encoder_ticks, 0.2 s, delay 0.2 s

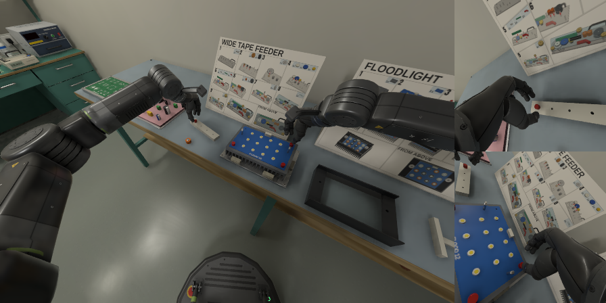R joints 111 53 -99 115 -115 65 -121, 531 -182 85, 3 0 -100, 98 18 3, 25, tips 14 26 124, 24 66 126, 6 66 125, -10 42 59, -22 40 54. L joints 89 36 -74 79 59 -68 36, 669 187 49, 1 0 -100, -99 14 -1, 31, tips 15 -24 124, 24 -70 125, 6 -70 125, -10 -40 66, -21 -39 59. Torso joints 193. Base. Head 4 42. Camera 150 6 451, 63 5 -77, 7 -100 -1
3315,2647,917,3358,734,2791,676,25,14,26,124,24,66,126,6,66,125,-10,42,59,-22,40,54,3057,2455,1209,2947,2715,1279,2457,31,15,-24,124,24,-70,125,6,-70,125,-10,-40,66,-21,-39,59,193,0,0,2048,2094,2525

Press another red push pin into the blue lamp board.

3300,2640,912,3346,719,2779,678,28,14,24,124,24,69,126,6,69,125,-10,41,65,-22,40,57,3056,2454,1209,2945,2716,1279,2456,31,15,-24,124,24,-70,125,6,-69,125,-10,-41,65,-21,-39,59,193,0,0,2048,2095,2525
